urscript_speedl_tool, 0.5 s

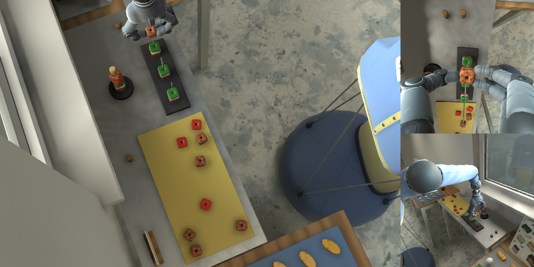R -144 1191 663, 0 100 1, 93 0 37, 24, tips 0 -25 158, 15 22 160, -15 22 160. Base. Camera 1342, 0 96 28, 100 0 0

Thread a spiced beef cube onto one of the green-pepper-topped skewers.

speedl(in_tool([-0.001, -0.001, 0.137, 0.00, 0.00, 0.00]), a=5)
rq_move(239)
set_thumb([0.000, 0.000, 0.000])
set_index([0.000, 0.000, 0.000])
set_middle([0.000, 0.000, 0.000])
set_base([0.000, 0.000, 0.000])
